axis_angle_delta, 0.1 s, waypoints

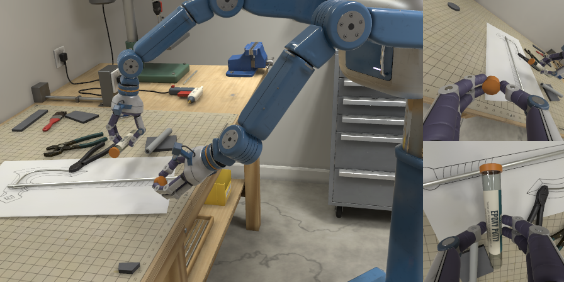R 700 -430 81, 18 -4 -98, 74 -66 16, 21, tips 0 -18 145, 12 20 146, -12 20 146. L 735 -80 115, 50 -69 -52, -55 -72 43, 20, tips 0 17 145, 12 -19 146, -12 -21 147. Camera 1120 888 680, -43 -80 -41, -87 50 -6

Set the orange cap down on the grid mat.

right position: -4.1 -9.2 0.0; rotation: -0.28 0.04 0.96 13.1; gripper: 0.7; thumb: 0.0 2.6 -1.3; index: 0.0 -2.0 -0.8; middle: 0.0 -2.0 -0.8
left position: 1.4 0.4 -3.0; rotation: 0.92 -0.24 -0.31 16.8; gripper: 0.7; thumb: 0.0 -2.9 -1.6; index: 0.0 2.4 -1.1; middle: 0.0 2.5 -1.0
